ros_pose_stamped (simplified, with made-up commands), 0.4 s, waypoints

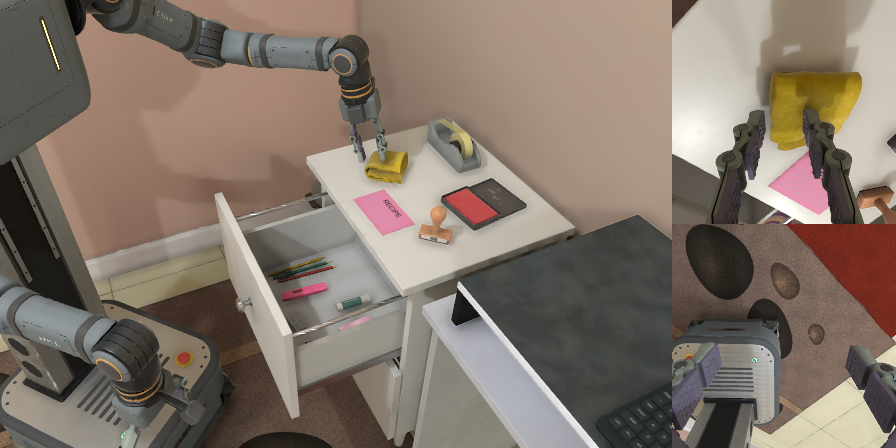R 422 -216 184, 0 0 -100, 0 -100 0, 106. L 501 477 315, 23 5 -97, 96 17 23, 35. Camera 870 -521 1048, -31 68 -67, 91 41 0
right_pose: {position: {x: 0.4220, y: -0.2161, z: 0.1842}, orientation: {x: 1.000, y: 0.000, z: -0.001, w: 0.001}}
right_gripper: {position: 0.1059}
left_pose: {position: {x: 0.5007, y: 0.4768, z: 0.3154}, orientation: {x: 0.638, y: 0.762, z: 0.091, w: 0.072}}
left_gripper: {position: 0.0350}

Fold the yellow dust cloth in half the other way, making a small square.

right_pose: {position: {x: 0.4226, y: -0.2160, z: 0.1840}, orientation: {x: 1.000, y: 0.000, z: 0.000, w: 0.001}}
left_pose: {position: {x: 0.4982, y: 0.4762, z: 0.2936}, orientation: {x: 0.638, y: 0.760, z: 0.092, w: 0.079}}
